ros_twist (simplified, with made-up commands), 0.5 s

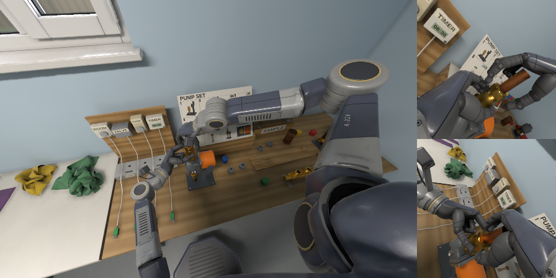R 476 -31 334, 0 -1 -100, 71 70 0, 56, tips 15 11 125, 24 82 125, 6 81 125, -10 40 66, -21 39 60. L 476 -33 295, 9 -100 0, -100 -9 -1, 29, tips 15 -27 124, 24 -70 125, 6 -71 125, -10 -43 56, -22 -42 51. Base. Head -14 49. Camera 109 -21 789, 64 -16 -75, -25 -97 0

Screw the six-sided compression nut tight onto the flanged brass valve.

right_twist: {linear: {x: 0.000, y: 0.001, z: 0.000}, angular: {x: 0.00, y: 0.00, z: 1.32}}
right_gripper: {position: 0.056}
right_thumb: {thumb_x: 0.000, thumb_y: 0.000, thumb_z: 0.000}
right_index: {index_x: 0.000, index_y: 0.000, index_z: 0.000}
right_middle: {middle_x: 0.000, middle_y: 0.000, middle_z: 0.000}
right_ring: {ring_x: 0.000, ring_y: 0.000, ring_z: 0.000}
right_little: {little_x: 0.000, little_y: 0.000, little_z: 0.000}
left_twist: {linear: {x: 0.000, y: 0.000, z: 0.000}, angular: {x: 0.00, y: 0.00, z: 0.00}}
left_gripper: {position: 0.014}
left_thumb: {thumb_x: 0.000, thumb_y: 0.000, thumb_z: 0.000}
left_index: {index_x: 0.000, index_y: 0.000, index_z: 0.000}
left_middle: {middle_x: 0.000, middle_y: 0.000, middle_z: 0.000}
left_ring: {ring_x: 0.000, ring_y: 0.000, ring_z: 0.000}
left_little: {little_x: 0.000, little_y: 0.000, little_z: 0.000}
cmd_vel: {linear: {x: 0.000, y: 0.000}, angular: {z: 0.000}}
head: {pan: 0.00, tilt: 0.00}
